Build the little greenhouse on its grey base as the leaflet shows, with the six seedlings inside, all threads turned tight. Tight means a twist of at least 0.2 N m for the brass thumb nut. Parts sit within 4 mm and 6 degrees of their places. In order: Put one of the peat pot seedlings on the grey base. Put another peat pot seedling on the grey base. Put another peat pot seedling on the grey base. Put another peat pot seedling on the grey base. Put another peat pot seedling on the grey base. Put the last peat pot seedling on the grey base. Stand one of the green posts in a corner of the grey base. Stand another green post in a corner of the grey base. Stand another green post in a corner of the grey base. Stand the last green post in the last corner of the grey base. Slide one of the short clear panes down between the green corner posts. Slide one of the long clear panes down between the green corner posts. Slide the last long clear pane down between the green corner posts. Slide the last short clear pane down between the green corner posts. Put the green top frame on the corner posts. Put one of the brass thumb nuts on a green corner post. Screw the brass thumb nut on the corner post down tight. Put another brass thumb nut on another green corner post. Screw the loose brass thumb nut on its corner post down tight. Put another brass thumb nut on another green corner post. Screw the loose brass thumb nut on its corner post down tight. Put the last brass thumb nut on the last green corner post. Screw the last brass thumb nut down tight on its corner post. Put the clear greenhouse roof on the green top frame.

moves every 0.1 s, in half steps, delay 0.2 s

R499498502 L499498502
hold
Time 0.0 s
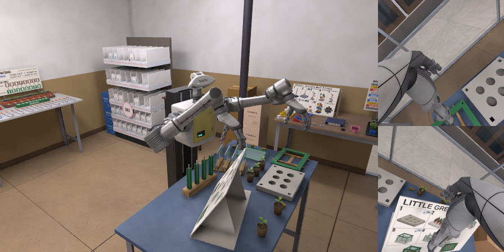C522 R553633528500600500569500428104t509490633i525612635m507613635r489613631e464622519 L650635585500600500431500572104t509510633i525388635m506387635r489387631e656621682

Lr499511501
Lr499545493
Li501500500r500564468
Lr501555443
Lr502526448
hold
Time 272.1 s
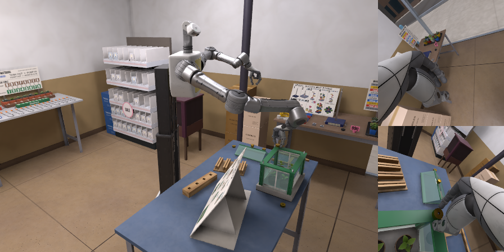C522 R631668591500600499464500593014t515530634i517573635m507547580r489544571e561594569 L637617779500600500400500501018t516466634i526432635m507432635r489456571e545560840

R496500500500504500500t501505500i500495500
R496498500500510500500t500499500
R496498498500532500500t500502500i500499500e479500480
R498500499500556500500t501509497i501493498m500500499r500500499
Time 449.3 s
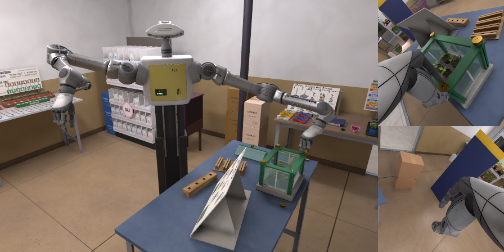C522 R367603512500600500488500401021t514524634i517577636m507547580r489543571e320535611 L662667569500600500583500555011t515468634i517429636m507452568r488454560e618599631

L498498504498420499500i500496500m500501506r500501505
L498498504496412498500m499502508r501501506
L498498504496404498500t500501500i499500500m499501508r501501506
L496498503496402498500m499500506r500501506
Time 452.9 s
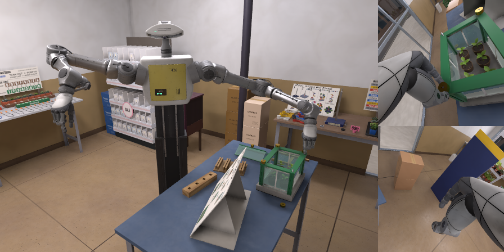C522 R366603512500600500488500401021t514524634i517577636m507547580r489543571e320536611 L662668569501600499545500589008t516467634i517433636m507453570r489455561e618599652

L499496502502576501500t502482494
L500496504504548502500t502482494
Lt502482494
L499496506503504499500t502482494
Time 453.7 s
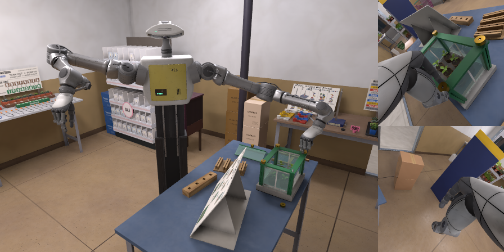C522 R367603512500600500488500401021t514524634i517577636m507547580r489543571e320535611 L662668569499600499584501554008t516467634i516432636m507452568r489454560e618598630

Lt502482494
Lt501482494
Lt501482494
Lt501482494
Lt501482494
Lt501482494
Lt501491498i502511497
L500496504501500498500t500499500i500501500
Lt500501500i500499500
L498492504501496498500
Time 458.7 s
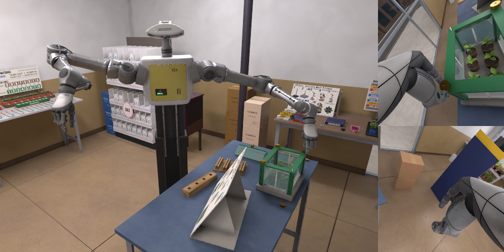C522 R367603512500600500488500401021t514524634i517577636m507547580r489543571e320535611 L664668569502600499539500592001t517460632i517434635m507452570r489455561e619595654

L486496509504578502500t499493498
L488496510504572500500t499493498
L490496511504550502500t500492497
Lt500491497i502511496
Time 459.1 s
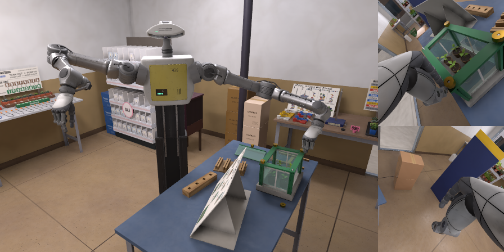C522 R367603512500600500488500401021t514524634i517577636m507547580r489543571e320535612 L663668569501600499580500560000t518456631i518445632m507452568r489454560e619597632

Lt500492498i502511496
Lt500492497
Lt500490497i502513495
L495498506t500489496
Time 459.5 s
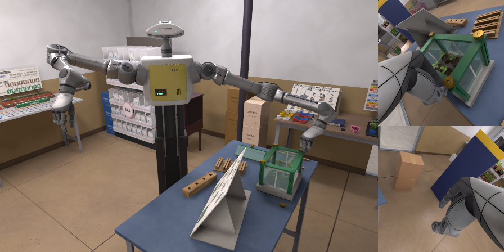C522 R367603512500600500488500401021t514524634i517577636m507547580r489543571e320535611 L662668569500600499588500547000t518456631i518445633m507451568r489454560e619596626

L496496503500500500500t500489496
Lt501488496i503514494
Lt501488496
Lt501488496i503515494
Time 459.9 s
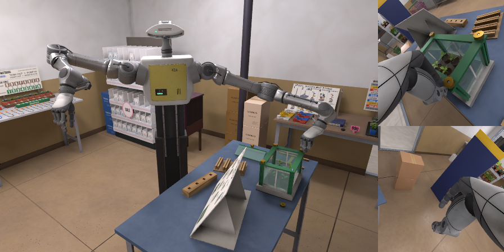C522 R367603512500600500488500401021t514524634i517577636m507547580r489543571e320535611 L663667569500600499588500547000t518456632i518445634m507451568r489454560e619596626

Lt501488495
Lt500492497i499512495m500499498r500499499
L497496505500500500500t500501500i496502499m500499497r500499498
Lt499504501i496499500m499500500r500499500
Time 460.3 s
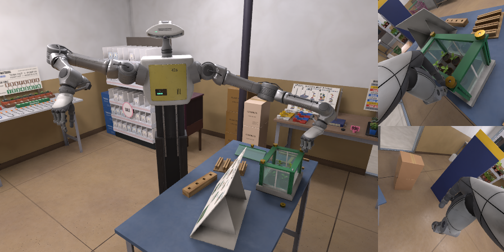C522 R367603512500600500488500401021t514524634i517577636m507547580r489543571e320535611 L663667568500600499588500547000t518455632i523446634m507451568r489454560e619596626

L496496503m500501504r500501503
Lm500502505r500502504
Lm500501505r500502504
Lr500501503
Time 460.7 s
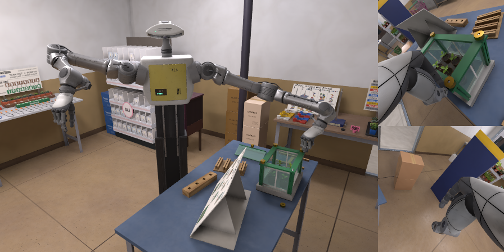C522 R367603512500600500488500401021t514524634i517577636m507547580r489543571e320535611 L663667569500600499588500547000t517459633i519444635m507452569r489453561e618596625

Lt500499500m500500502
hold
Lm500500501
Li500501500
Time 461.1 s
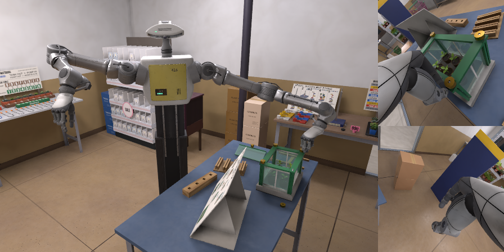C522 R367603512500600500488500401021t514524634i517577636m507547580r489543571e320535611 L663667568500600499588500547000t517459633i519444634m507452573r489455565e618596625

Lt499503501i499496501m500500502r500501502
Lt498510501i498487501m500501505r500501505
Lt498514501i498481501m500500506r500501506
Lt498512500m500500502
Li499491500m500500502
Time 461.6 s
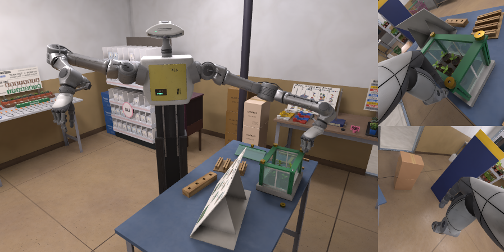C522 R367603512500600500488500401021t514524634i517577636m507547580r489543571e320535611 L663667568500600499588500547008t516467634i517434635m507453578r489456569e618596625

L499498502m500500502
Lm500500502
hold
hold
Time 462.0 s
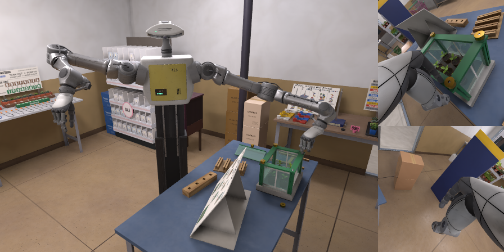C522 R367603512500600500488500401021t514524634i517577636m507547580r489543571e320535611 L663667568500600499588500547019t515474634i516425636m507453580r489456571e618596625

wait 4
L495496504
hold
L498496504
L498496504
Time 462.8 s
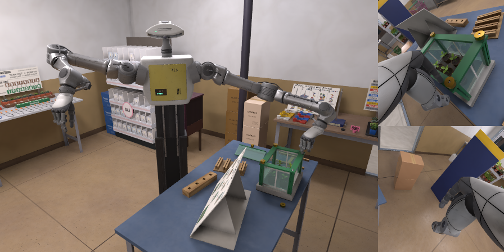C522 R367603512500600500488500401021t514524634i517577636m507547580r489543571e320535611 L662667569500600499588500547019t515474634i516425636m507453580r489456571e619596626

hold
hold
L491498509500494500500
L483496516500484500500
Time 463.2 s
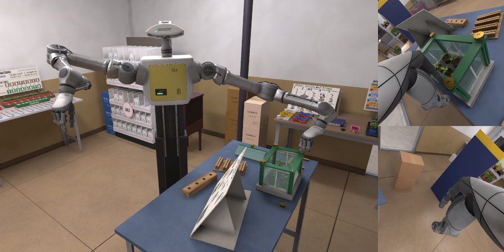C522 R367603512500600500488500401021t514524634i517577636m507547580r489543571e320535611 L662667569500600499588500547019t515474634i516425636m507453580r489456571e619596626

L485496515500462500500
L494496508500444500500
L498496504497432501500
L499498502497424501500
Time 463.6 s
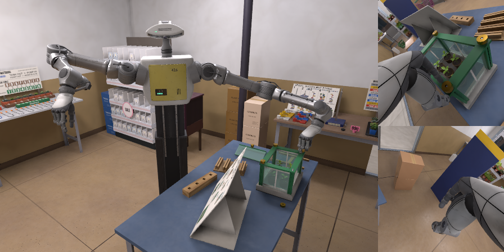C522 R367603512500600500488500401021t514524634i517577636m507547580r489543571e320535611 L660667571500600500577500564019t515474634i516424636m507453580r489456571e619597642

L499498502498418499500e494478594
L499498502498414499500
L496496503496414498500
L496498503496420500500e493472557
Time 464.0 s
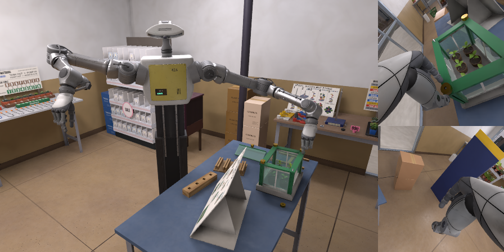C522 R367603512500600500488500401021t514524634i517577636m507547580r489543571e320535611 L661667571500600501522499598019t515474634i516424636m507453580r489456571e619592661

L496498500496430500500e488502541
L494498499496436500500
L496498500496432498500e470570527
L499498502499424497500
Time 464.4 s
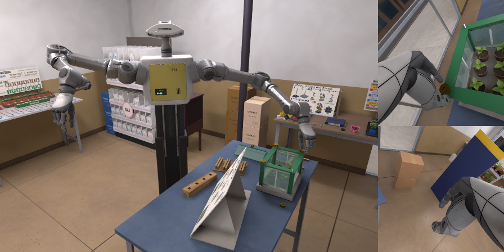C522 R366603512500600500488500401021t514524634i517577636m507547580r489543571e320535611 L660667571499600501474499596019t515474634i516424636m507453580r489456571e616591670

L500498500499414497500
L498498499498406499500
L498498499498402499500
L500500500501400498500
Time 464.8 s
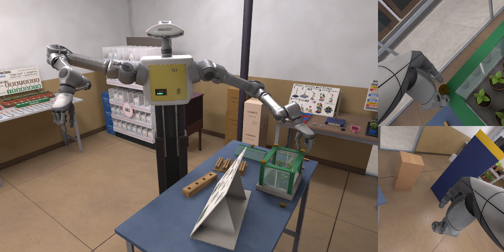C522 R367603512500600500488500401021t514524634i517577636m507547580r489543571e320536611 L660667571499600499419500558019t515474634i516424636m507453580r489456571e608611669

L500500500503400499500
L498498499503404499500
L496498500503438499500
L497498501504476497500
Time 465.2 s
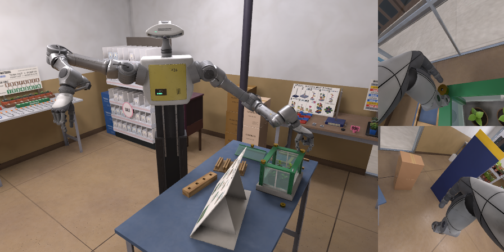C522 R366603512500600500488500401021t514524634i517577636m507547580r489543571e320536611 L660667571499600498400499498019t515474634i516424636m507453580r489456571e602626652

hold
hold
hold
hold
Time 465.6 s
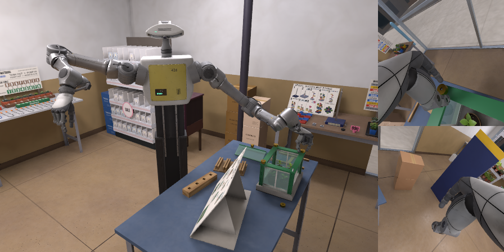C522 R366603512500600500488500401021t514524634i517577636m507547580r489543571e320535611 L660667571500600499402500478019t515474634i516424636m507453580r489456571e602628648

hold
L500500500
hold
hold
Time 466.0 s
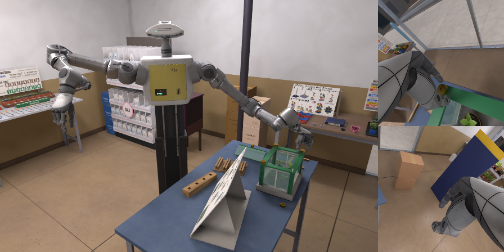C522 R366603512500600500488500401021t514524634i517577636m507547580r489543571e320535611 L660667570500600500402500479019t515474634i516424636m507453580r489456571e602628647

L500498509499498502500
L498498512499494502500
hold
L498498504
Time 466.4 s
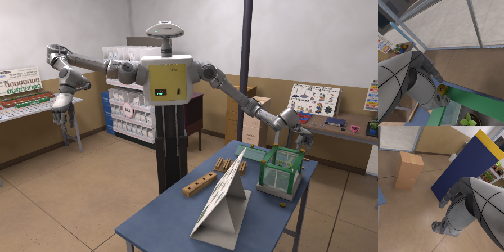C522 R366603512500600500488500401021t514524634i517577636m507547580r489543571e320535611 L660667572500600499403500477019t515474634i516424636m507453580r489456571e601628648

hold
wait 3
L500498504
hold
hold
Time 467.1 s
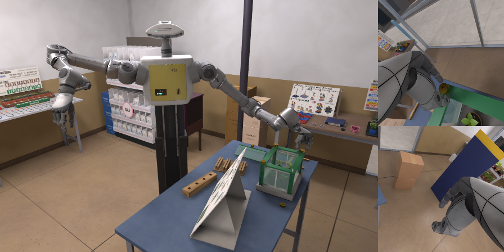C522 R366603512500600500488500401021t514524634i517577636m507547580r489543571e320535611 L660667572500600499403500476019t515474634i516424636m507453580r489456571e601628648

hold
L499502502t500497500i500504500
L497504501500502500500t501496500i500505500
Lt501496500i500506500
L499500502t500496500i500506500
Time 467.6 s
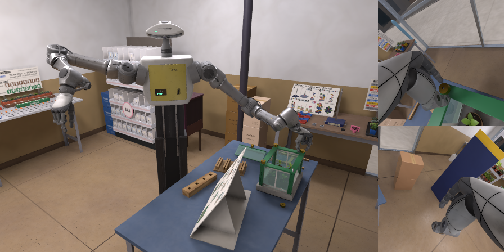C522 R366603512500600500488500401021t514524634i517577636m507547580r489543571e320535611 L660668572500600500403500477015t515471634i516428636m507453580r489456571e601628648

Li500506500
Lt501497501i501506500
L499498502500504500500t500498500i501504499
L499500502500512500500t501490497i502511496m500500498r500500498e507490513
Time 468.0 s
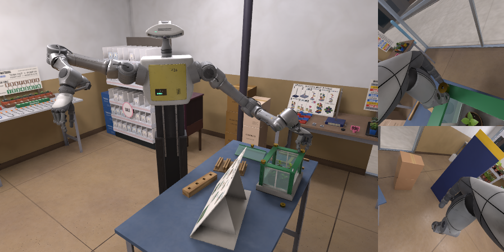C522 R366603512500600500488500401021t514524634i517577636m507547580r489543571e320535611 L660668572500600500403500477011t515470635i517432636m507453580r489456571e601628648

L499500502500532500500t502483494i503518493m500500496r500500497
L501498503500556500500t502481494i503520493r500500497
L500498504498582499500t502480494m500500497r500500497
L500498504498602499500t502481494m500500497r500500497e524432592
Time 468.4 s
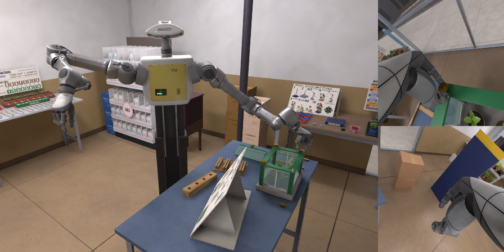C522 R367603512500600500488500401021t514524634i517577636m507547580r489543571e320535611 L660668572500600500400500501009t515468634i517434635m507453577r489456568e603625655

L498498504497608501500t502481494m500500497r500500497
L498498504497608501500t502481494m500500497r500499497
L498498504497602501500t502481494m500500497r500499497
L498498504497594501500t502482495i504520493m500500497r500499497
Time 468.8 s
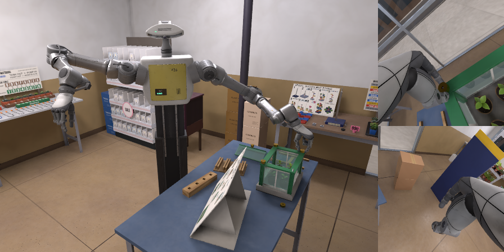C522 R366603512500600500488500401021t514524634i517577636m507547580r489543571e320535611 L660668572500600501436499577009t516467634i517433636m507452573r489455564e609607672

L500498504499580502500t502482495m500500497r500499497
L502498505499568502500t501483494m500500497e533424463
L497498505499566502500t501484495i503522492m500499497r500499498
L493498505499570502500t501484495r500499499
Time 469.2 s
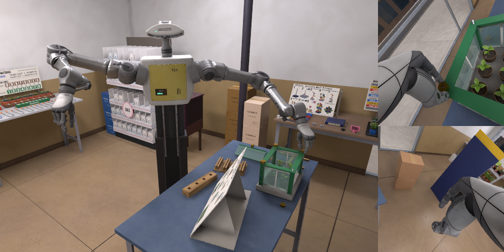C522 R367603512500600500488500401021t514524634i517577636m507547580r489543571e320536611 L661668572501600500483500599008t516466634i517431636m507452570r489454561e618585668

L493498505501580503500t501485495
L489500503503592504500t501485496i504524492
L485502503503596504500t500489497
L483502507503592504500t500489497
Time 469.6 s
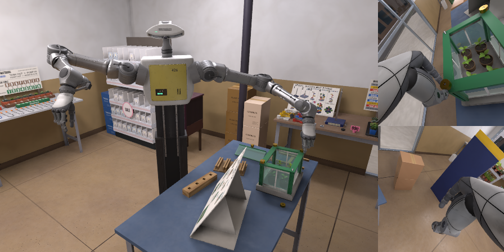C522 R367603512500600500488500401021t514524634i517577636m507547580r489543571e320536611 L662667571502600499540500592003t517461632i516434636m507451568r489453560e619592657

L484500510504586502500t500490497i503518493
L488496510504582502500t500491497
L490496511504564502500t500490496
Lt500489496
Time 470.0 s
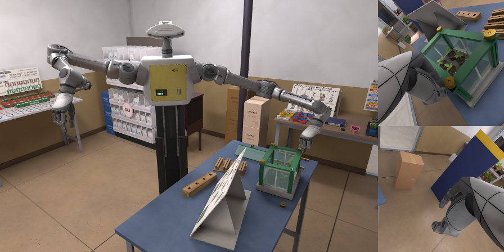C522 R367603512500600500488500401021t514524634i517577636m507547580r489543571e320535612 L661668571500600498590501545000t518457632i518445633m507451568r489453560e619596634

L495498506503508499500t499508503i499492503m500501503r500501502
Lt499505503i499495503m499502513r500503511
Lt499502503i499497503
Lt500497501i500501501
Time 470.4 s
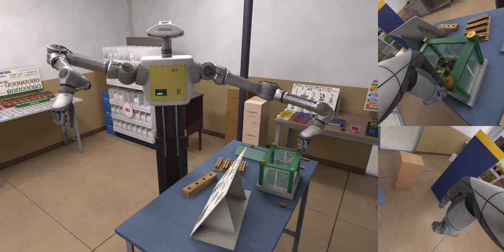C522 R367603512500600500488500401021t514524634i517577636m507547580r489543571e320535611 L660667572500600499593500538000t517460633i518442634m507453572r489455563e619596629

Lt501495500i500503500m500499502
L497498501500500500500t501494500
Lt501492498i501507498m500500499r500500499
Lt502485494i503515494m500500496r500500497
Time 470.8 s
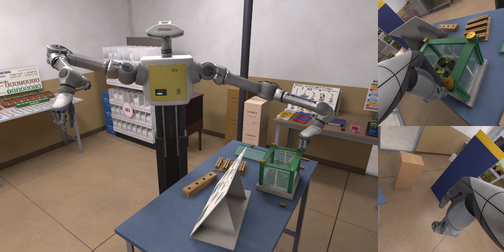C522 R367603512500600500488500401021t514524634i517577636m507547580r489543571e320535611 L660667571500600499593500538000t517458635i518443636m507453580r489456571e619596629

Lt502479491i504522491
Lt502480492r500500497
L496496503t501483493m500500497r500500497
Lt501483493m500500497r500500497
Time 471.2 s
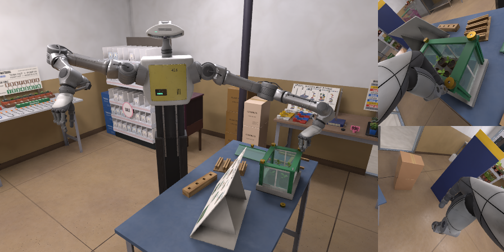C522 R367603512500600500488500401021t514524634i517577636m507547580r489543571e320535611 L660667571500600499593500538000t518453634i518445635m507453576r489456568e619596628

L498498504t502483493m500500497r500499497
Lt502483493m500500497r500499497
L496496503t502483493m500500497r500499497
Lt502482493m500500497r500499497
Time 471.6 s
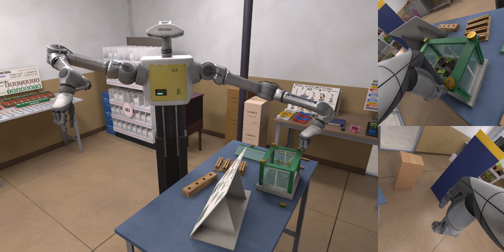C522 R367603512500600500488500401021t514524634i517577636m507547580r489543571e320535611 L660667571500600499593500538000t518453633i518446635m507453572r489455564e619596628

Lt503484493m500500497
Li503519491m500499497r500499498
Lt503484492i504518492r500499499
Lt502492494i502510495m500500501r500500501
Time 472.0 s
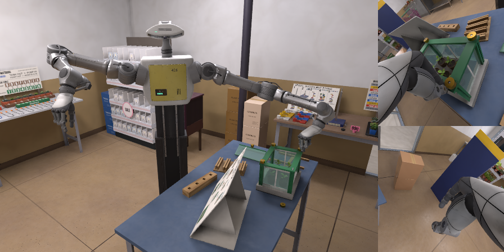C522 R367603512500600500488500401021t514524634i517577636m507547580r489543571e320535611 L660667571500600499593500538000t518453633i519446635m507453569r489454561e619596628

Lt499508498i500493500m500501506r500501506
Lt497521500i499478501
Lt496524501i498475502m500500509r500503508
Li498478501r500501506
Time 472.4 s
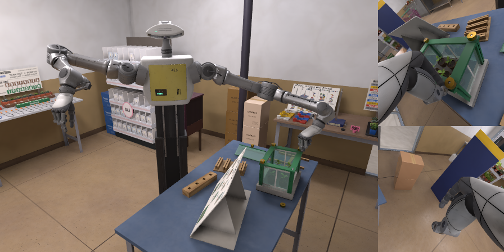C522 R367603512500600500488500401021t514524634i517577636m507547580r489543571e320535611 L660667571500600499593500538000t517460632i518440635m507453573r489455565e619596628

Lt499507501i499491501m500500505
Lt500501501i499498500
Lt500499501i499501500m500500501
Lt500498500
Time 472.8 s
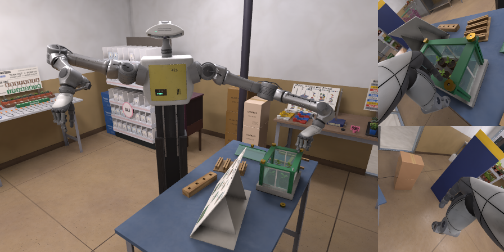C522 R367603512500600500488500401021t514524634i517577636m507547580r489543571e320535611 L660667571500600499593500538025t514477633i516419637m507453580r489456571e619596628

L499498502i500501500
hold
hold
Lt500499501
hold
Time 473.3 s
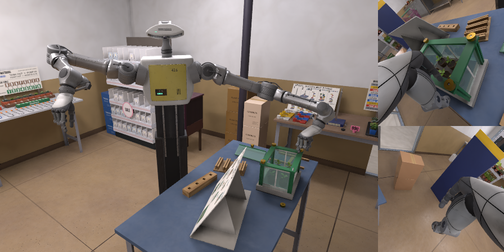C522 R367603512500600500488500401021t514524634i517577636m507547580r489543571e320535611 L660667571500600499593500538023t514475634i516420637m507453580r489456571e619596628

hold
L496496500t500499500
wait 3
L496498512500494500500
L494498520500484500500
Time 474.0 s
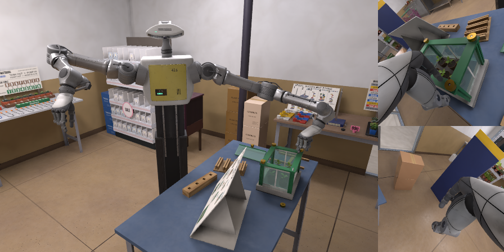C522 R367603512500600500488500401021t514524634i517577636m507547580r489543571e320535611 L660667571500600499593500538022t514475634i516420637m507453580r489456571e619596628

L495498518500462500500
L497498510498442499500
L498498504497428501500
L497496501497418501500
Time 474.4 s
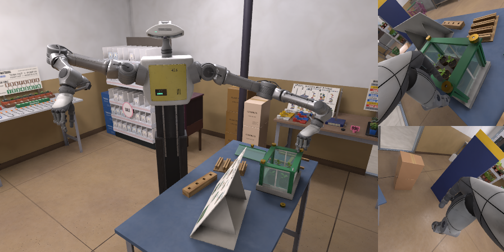C522 R367603512500600500488500401021t514524634i517577636m507547580r489543571e320535611 L660667574501600500580500561022t514474634i516420637m507453580r489456571e620596642

L499496502497410501500e495474601
L499498502498406499500
L499498502498414499500
L497496501496426500500
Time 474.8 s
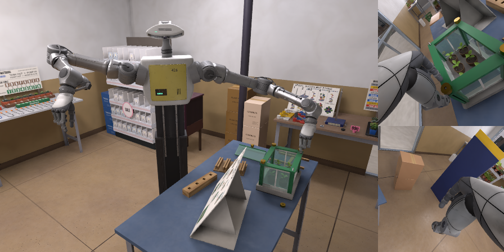C522 R367603512500600500488500401021t514524634i517577636m507547580r489543571e320536611 L660667574500600501526499597022t514475634i516420637m507453580r489456571e619590663

L497498501496434500500
L496498500496438500500e493488530
L494498499498436499500
L496500500498426499500e460608533
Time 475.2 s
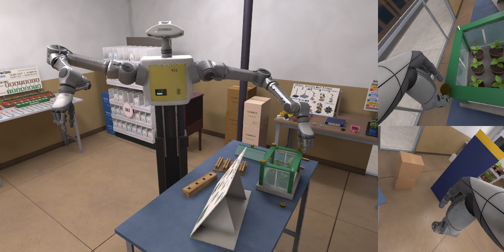C522 R367603512500600500488500401021t514524634i517577636m507547580r489543571e320536611 L660667574499600500481499598022t514475634i516420637m507453580r489456571e619582670

L499498502496412498500
L502498501499400497500
L501498498501392498500
L499498497501390498500
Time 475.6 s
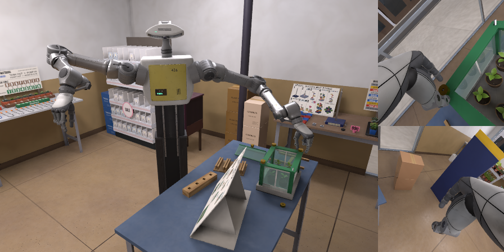C522 R367603512500600500488500401021t514524634i517577636m507547580r489543571e320536611 L659667574499600499429500570022t514475634i516420637m507453580r489456571e610606673

L498500499501390498500
L500500500503390499500e481562389
L497498501503410499500
L497496501503454499500
